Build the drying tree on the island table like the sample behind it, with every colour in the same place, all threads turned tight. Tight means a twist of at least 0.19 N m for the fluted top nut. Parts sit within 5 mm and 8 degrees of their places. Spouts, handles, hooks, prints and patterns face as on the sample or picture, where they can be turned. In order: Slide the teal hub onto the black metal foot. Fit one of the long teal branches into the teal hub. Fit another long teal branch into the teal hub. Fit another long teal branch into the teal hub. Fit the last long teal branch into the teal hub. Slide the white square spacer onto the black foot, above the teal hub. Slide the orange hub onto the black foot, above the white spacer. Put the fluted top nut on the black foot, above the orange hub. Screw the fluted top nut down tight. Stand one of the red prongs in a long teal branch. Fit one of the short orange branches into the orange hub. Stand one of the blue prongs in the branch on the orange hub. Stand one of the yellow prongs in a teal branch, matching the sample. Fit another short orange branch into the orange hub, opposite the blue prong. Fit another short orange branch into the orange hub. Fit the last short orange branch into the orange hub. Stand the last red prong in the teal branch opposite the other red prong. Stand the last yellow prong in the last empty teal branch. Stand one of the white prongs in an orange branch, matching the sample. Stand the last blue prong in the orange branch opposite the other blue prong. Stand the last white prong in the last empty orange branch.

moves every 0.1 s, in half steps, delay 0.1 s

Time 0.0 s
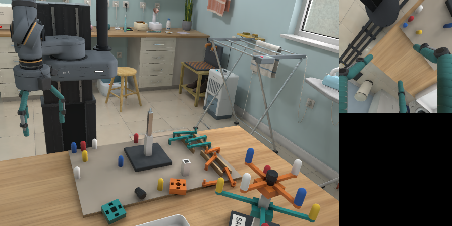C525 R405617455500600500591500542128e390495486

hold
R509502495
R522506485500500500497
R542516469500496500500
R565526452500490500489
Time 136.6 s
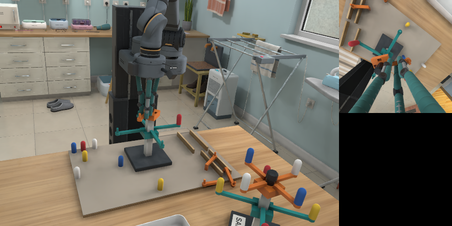C525 R491604468499600497516497401018e501497518

hold
hold
R500496500
R500478500
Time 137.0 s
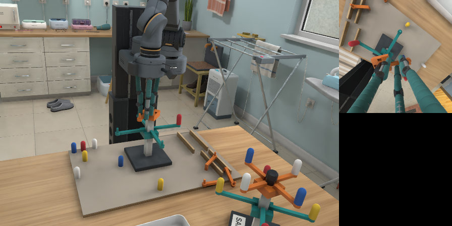C525 R491604468499600497516497401027e501497518

R500458500
R494442497
R487438493
R467470479507498499500
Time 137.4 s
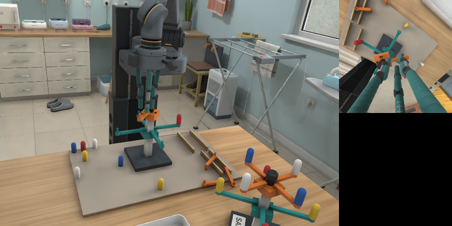C525 R491596468499600497516497401027e501494521

R442512467513498499503
R423542457517498498500
R418554454519496496500
R419558455517496498500
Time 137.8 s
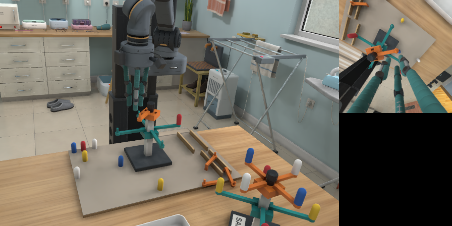C525 R477597460500600507518507402030e488503505

R423560460514496498500
R439574467511498498500
R455592476509498497500
R478604485504498499500
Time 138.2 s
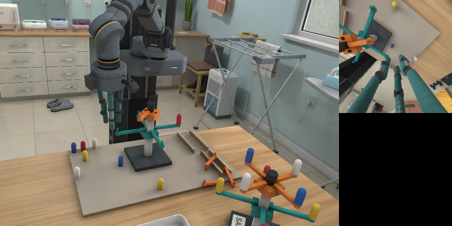C525 R462612452502598519520518404030e475519489

R493608493
R503602500
R510590510
R530562529
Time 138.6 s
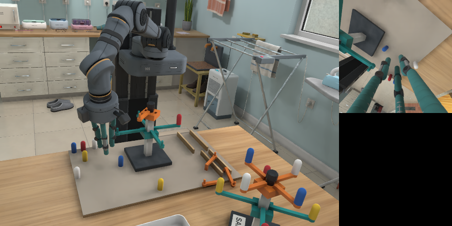C525 R461635451502598521521520404030e473532483

R547532547
R548512548
R536506538
R518504519
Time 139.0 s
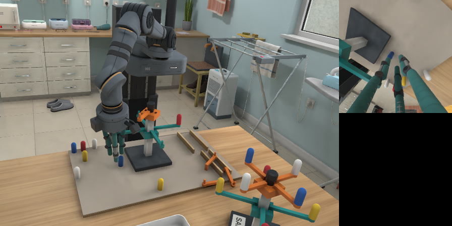C525 R470642460502598520521519404030e480529487

hold
hold
hold
R501518504501500501500
